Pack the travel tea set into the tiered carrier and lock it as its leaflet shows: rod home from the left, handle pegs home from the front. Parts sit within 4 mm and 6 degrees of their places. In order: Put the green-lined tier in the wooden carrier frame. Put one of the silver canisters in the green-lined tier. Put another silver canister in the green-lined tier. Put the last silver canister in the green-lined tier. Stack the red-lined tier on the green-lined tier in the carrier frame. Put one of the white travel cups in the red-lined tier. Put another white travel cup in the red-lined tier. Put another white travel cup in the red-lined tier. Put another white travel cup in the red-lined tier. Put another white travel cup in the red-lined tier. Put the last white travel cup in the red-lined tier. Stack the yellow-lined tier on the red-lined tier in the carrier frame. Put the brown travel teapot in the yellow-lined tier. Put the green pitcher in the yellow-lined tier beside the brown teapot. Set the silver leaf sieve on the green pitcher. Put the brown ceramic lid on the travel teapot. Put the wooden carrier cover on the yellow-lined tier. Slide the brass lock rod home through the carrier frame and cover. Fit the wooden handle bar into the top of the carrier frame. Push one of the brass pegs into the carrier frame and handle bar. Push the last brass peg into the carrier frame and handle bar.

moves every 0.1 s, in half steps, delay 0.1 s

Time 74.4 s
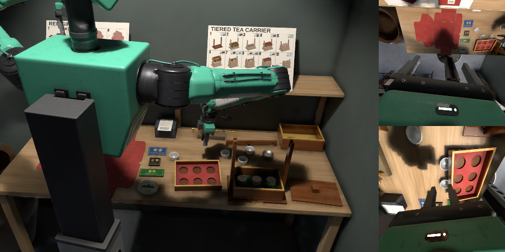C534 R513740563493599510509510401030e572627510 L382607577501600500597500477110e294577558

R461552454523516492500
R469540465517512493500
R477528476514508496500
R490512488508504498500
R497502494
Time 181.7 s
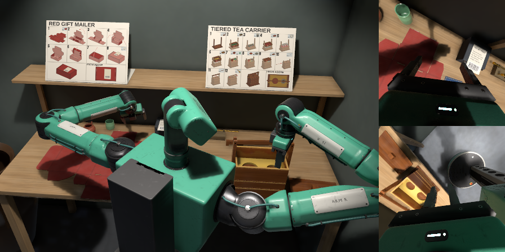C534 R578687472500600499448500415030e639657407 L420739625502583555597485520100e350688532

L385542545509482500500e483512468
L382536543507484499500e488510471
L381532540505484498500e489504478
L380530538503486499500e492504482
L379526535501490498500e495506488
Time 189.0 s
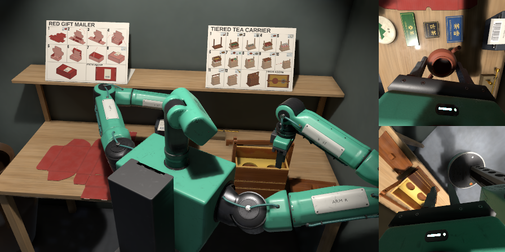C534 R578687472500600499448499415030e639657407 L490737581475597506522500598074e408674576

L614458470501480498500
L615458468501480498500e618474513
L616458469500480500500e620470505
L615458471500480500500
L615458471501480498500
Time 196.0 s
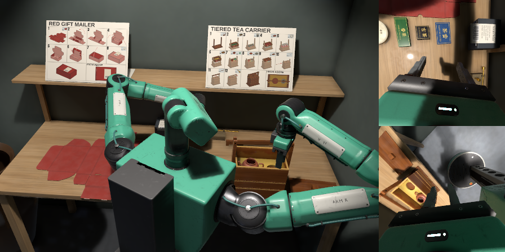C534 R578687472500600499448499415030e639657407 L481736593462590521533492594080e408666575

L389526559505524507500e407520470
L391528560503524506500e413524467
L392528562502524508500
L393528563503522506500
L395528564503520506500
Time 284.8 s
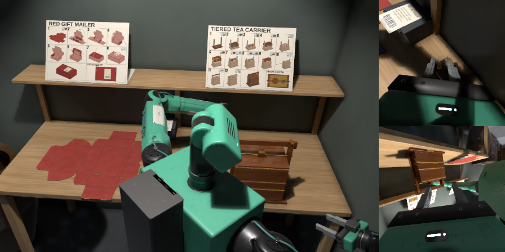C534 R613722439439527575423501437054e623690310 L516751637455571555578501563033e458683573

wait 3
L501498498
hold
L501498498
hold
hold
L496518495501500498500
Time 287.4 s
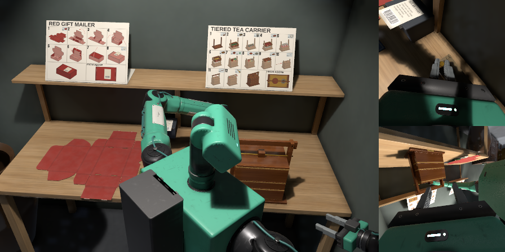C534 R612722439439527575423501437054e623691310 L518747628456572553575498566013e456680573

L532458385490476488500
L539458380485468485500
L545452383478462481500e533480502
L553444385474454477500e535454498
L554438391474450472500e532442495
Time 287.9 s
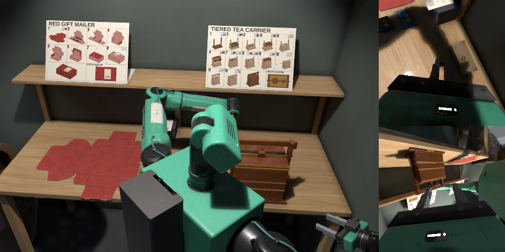C534 R613722439439527575423501437054e623690310 L528736601456584532556498583012e461674573

L558432395476446469500e527440492
L561428399475442466500e515456492
L565428401478442465500
L568428403481440463500
L567428404489440462500
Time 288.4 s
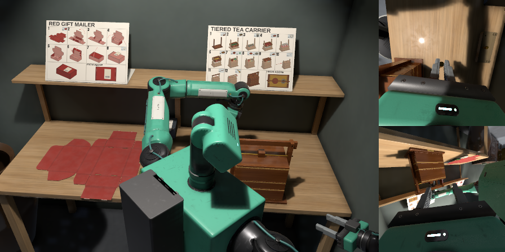C534 R613723439439527575423501437054e623690310 L546716571481598493504508600012e463664571

L567430404493442462500e491482495
L568434403496444461500e496484495
L569438401500444462500
L569446401505444462500
L570450399509446462500
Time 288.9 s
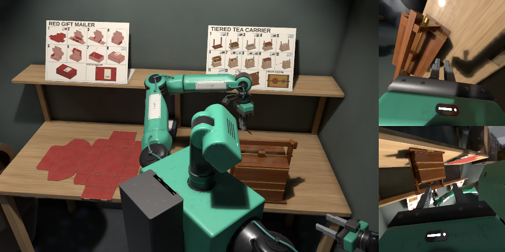C534 R613722439439527575423501437054e623690310 L564699546520598492458516589012e463658569

L569458396511446463500
L569468396512446465500e567438477
L572480400514446469500e590426467
L575492402516442470500e622420450
L578510410519436474500e650422428
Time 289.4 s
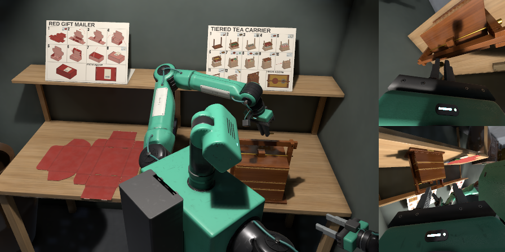C534 R613722439439527575423501437054e623690310 L582692522544588518427523565012e484641562

L577524423523432478500
L575538445527430483500
L569546464529432488500
L551542482525446491500e629498399
L532532490517462493500e586496417
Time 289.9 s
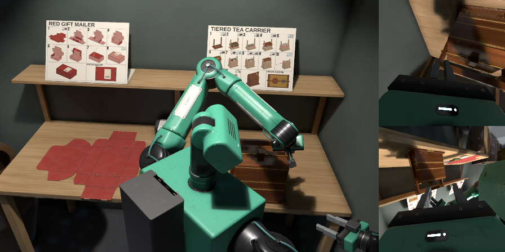C534 R613723439439527575423501437054e623690310 L603703505529571564405526515012e527631534

L513514498509480496500e542494452
Le514498483
hold
hold
hold
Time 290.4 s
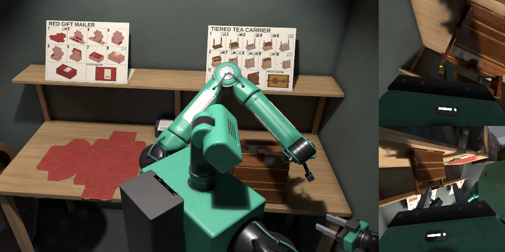C534 R613722439439527575423501437054e623690310 L605705505525568569404528507012e532630528

hold
hold
hold
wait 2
L495498502
hold
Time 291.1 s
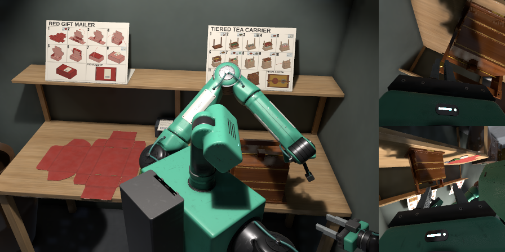C534 R613723439439527575423501437054e623690310 L605705505525568569404528507012e532630528

hold
hold
L495500509503498499500
L494502515504498500500
L494502511
hold
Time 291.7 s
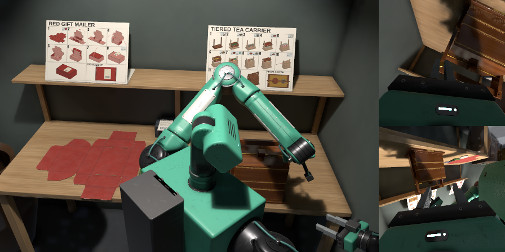C534 R613723439439527575423501437054e623690310 L605705507524566571404527507012e531630528

hold
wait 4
L498498504
L499496506
L500498509
L498498508
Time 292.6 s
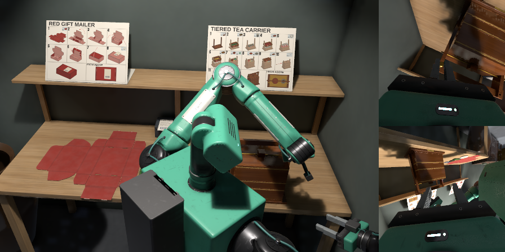C534 R613723439439527575423501437054e623690310 L605705508524566571404527507012e531630529

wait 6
L497498501
hold
hold
L497498505
L499498511
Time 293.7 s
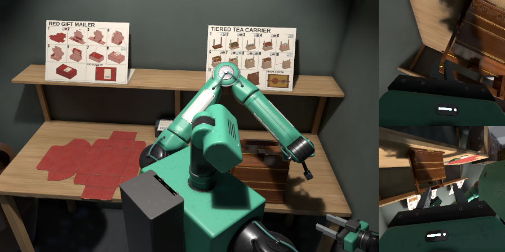C534 R613723439439527575423501437054e623690310 L605705509524566571404527507012e531630529

L500498513
L498498512
L496498507
L496498503
hold
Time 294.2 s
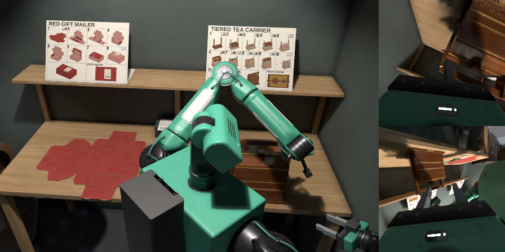C534 R613723439439527575423501437054e623690310 L605705512524566571404527507012e530630531

hold
L497498505
L498498512
L499498515
L497498514
L497498510
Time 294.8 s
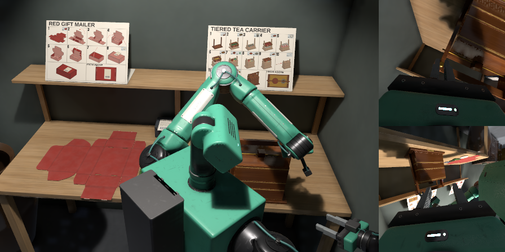C534 R613723439439527575423501437054e623690310 L605705514524566571404527507012e528631532

hold
hold
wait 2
L496498507
L497498514
L499498515
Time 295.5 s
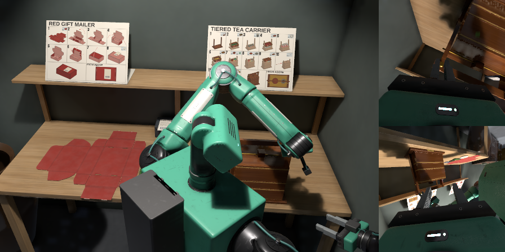C534 R613723439439527575423501437054e623690310 L605705516524566571404527507012e528631533

L500498513
L498498508
hold
hold
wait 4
L496500503501498498520
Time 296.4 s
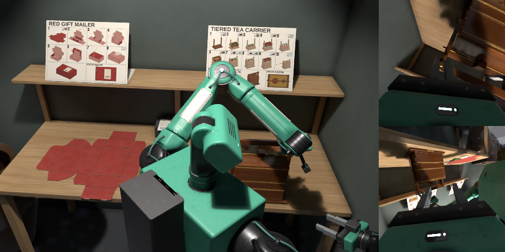C534 R613723439439527575423501437054e623690310 L606705518524566571404527507012e527631534

hold
L497498501500500500500
hold
L495496484500502500500
L489492458499504502500
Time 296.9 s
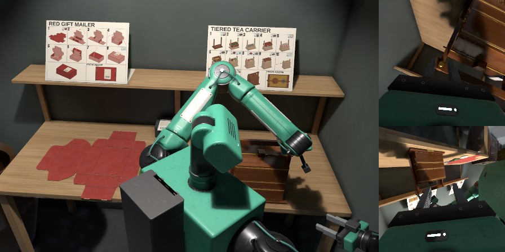C534 R613723439439527575423501437054e623690310 L606705518524566571404528507032e527631533

L478474465493516505500
L464448508484536509503e413480556
L447440556475550516500e359494597
L436452581471558521500e340524612
L436478590471562525500
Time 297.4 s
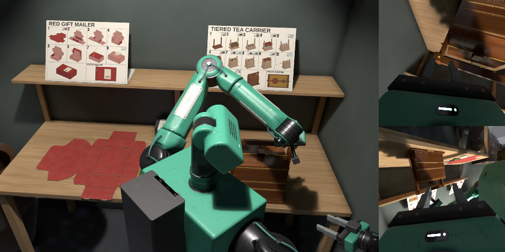C534 R613722439439527575423501437054e623690310 L597695519535577553407521531035e502630549

L436500590471564528500
L435524588474564531500
L433540587477562535500
L433554587478560536500
L435562583482560538500e466556525
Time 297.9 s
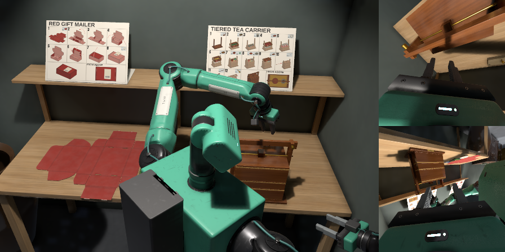C534 R613722439439527575423501437054e623690310 L580699543529595512434511574035e474650567

L435568583485560540500e489544517
L437570580490558540500e505538512
L436574581492558541500e518534509
L437574584496560541500
L439572585502560542500
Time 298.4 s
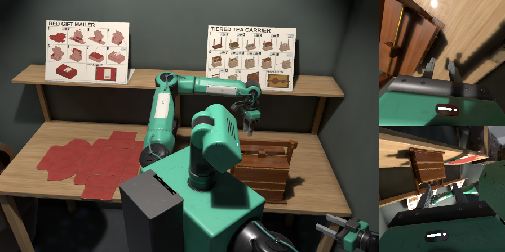C534 R613722439439527575423501437054e623690310 L562721569489599494485505599035e474661570

L439570588508560540500
L440566595510560540500
L443560599513556539500e528512499
L445556602519556537500e528510499
L448550606521554534500e513512500
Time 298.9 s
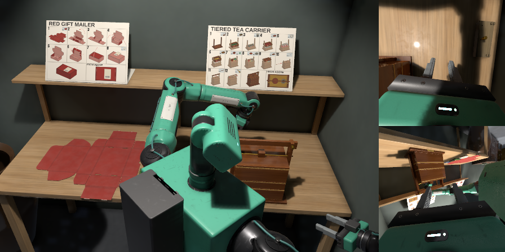C534 R613723439439527575423501437054e623690310 L547738592458590514532501595035e481666571

L450542610519550528500e504514502
L452536615519546524500
L455530617517542518500e485532508
L459524614513538514500e472544510
L465518599511530508500e470546509
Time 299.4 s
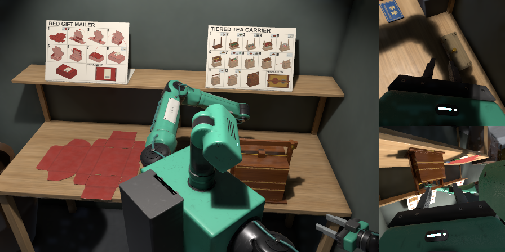C534 R613722439439527575423501437054e623690310 L534749624452574547570500571035e477673573

L475512575509522505500e484528505
L486504547505514503500
hold
L501496503
hold
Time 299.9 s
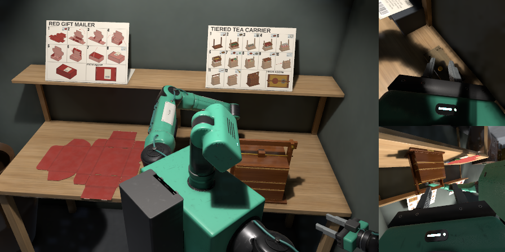C534 R613722439439527575423501437054e623690310 L530751635455571554577500563035e474677573

hold
hold
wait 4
L502498496
hold
hold
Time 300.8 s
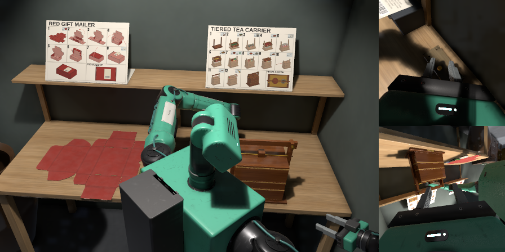C534 R613722439439527575423501437054e623690310 L531751635455571555578500563035e474676573

hold
L500518496
L502536492501502498500
L503540495
L499534497
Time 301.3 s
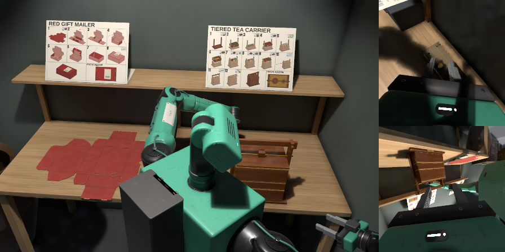C534 R613722439439527575423501437054e623690310 L531757634456571555578499563035e476679573

L498520499
hold
hold
L498498499500500500473
L498498499
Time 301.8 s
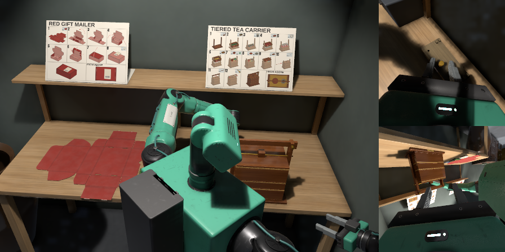C534 R613722439439527575423501437054e623690310 L531760634456571556578499563031e476681573

hold
hold
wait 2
L498484499
L498470499
L498458499
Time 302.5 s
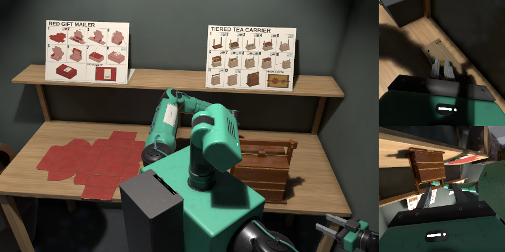C534 R613722439439527575423501437054e623690310 L531758634456571556578499562012e476679573

L499448493
L499438468500496496500
L501430439498494490500
L503428413494492486500
L505430398492488482500
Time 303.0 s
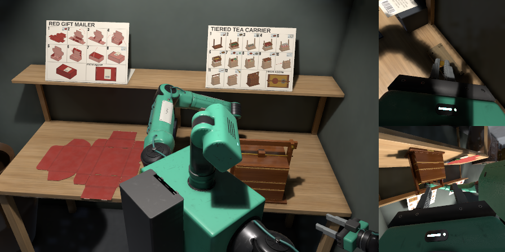C534 R613722439439527575423501437054e623690310 L532741623460575553576495565012e467672573

L508428396488478480500e476470494
L513424396482468474500e483470493
L516422398479460471500
L518420399479450468500
L520420395483440464500
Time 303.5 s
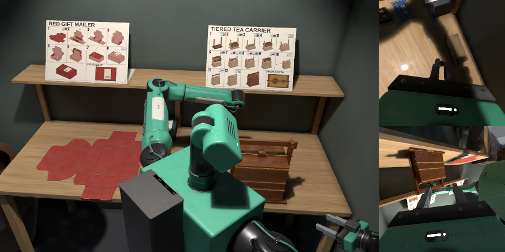C534 R613723439439527575423501437054e623690310 L535723598466588533555490583012e460665571

L520424395490434463500
L519432392500434462500e479480493
L521438389508434459500e480476491
L522448387513440459500e486478492
L523452385515444460500e495476493
